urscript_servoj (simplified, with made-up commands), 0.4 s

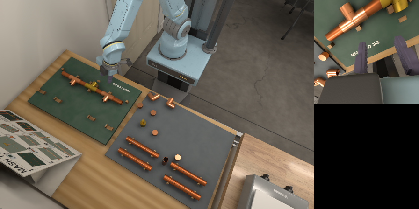R joints 17 22 -3 127 -3 18 -7, 471 -148 107, 24 -10 -97, -33 -94 1, 44. Torso joints 536. Base. Camera 873 254 883, -45 -17 -88, -46 89 7
servoj([0.3030, 0.3810, -0.0471, 2.2192, -0.0488, 0.3204, -0.1203])
rq_move(99)
set_torso([0.536])
set_base([0.000, 0.000, 0.0000])

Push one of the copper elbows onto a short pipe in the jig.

servoj([0.3202, 0.3244, 0.2280, 2.3232, -0.1425, 0.4024, -0.4525])
